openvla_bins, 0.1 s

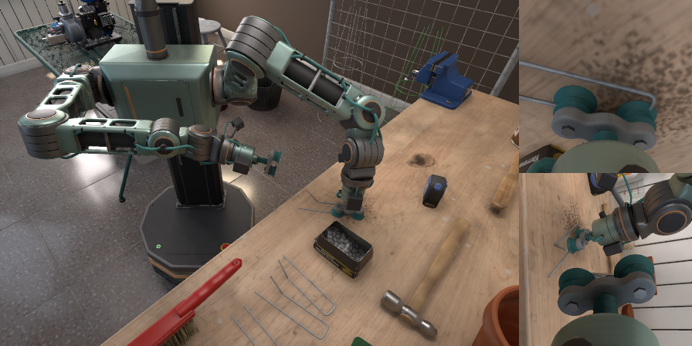R 42 -20 750, 96 27 1, 20 -68 -70, 40. L 216 109 785, -2 82 57, 99 11 -12, 40. Camera 614, 0 -72 -69

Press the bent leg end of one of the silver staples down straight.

128 128 128 128 128 128 255 123 128 128 128 128 128 255
